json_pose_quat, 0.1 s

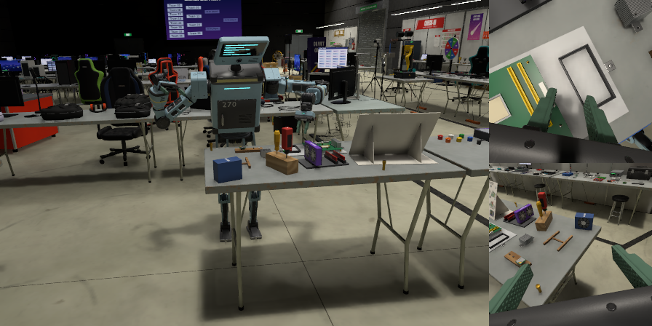R 319 -388 356, 78 50 -36, 59 -79 18, 110. L 450 356 116, 33 -28 -90, -64 -77 0, 39. Base. Camera 2559 -238 611, -95 11 -30, 12 99 -2
{"right": {"position": [0.319, -0.388, 0.356], "rotation": [0.108, -0.766, -0.306, -0.555], "gripper": 0.110}, "left": {"position": [0.450, 0.356, 0.116], "rotation": [0.075, 0.916, -0.334, 0.210], "gripper": 0.039}, "base": [0.000, 0.000, 0.000]}

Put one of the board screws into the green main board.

{"left": {"position": [0.447, 0.320, 0.114], "rotation": [0.075, 0.896, -0.402, 0.172]}}
